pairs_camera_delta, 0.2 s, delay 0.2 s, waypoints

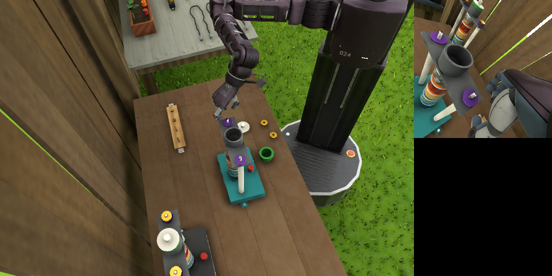R 66 -80 1001, 10 55 83, -77 57 -28, 30, tips 13 10 91, 13 68 91, 5 37 59, -9 34 52, -18 34 46. Base. Camera 1099, -10 -54 -83

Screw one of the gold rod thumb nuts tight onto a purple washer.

position x=+14 y=-36 z=+74 rotation rx=-1.3 ry=-7.7 rz=-11.7 grip=-1 thumb thumb_x=+0 thumb_y=+0 thumb_z=+0 index index_x=+0 index_y=+0 index_z=+0 middle middle_x=+0 middle_y=-1 middle_z=+3 ring ring_x=+0 ring_y=+0 ring_z=+3 little little_x=+0 little_y=-1 little_z=+2 | base forward=+0 left=+0 turn_left=+0.0
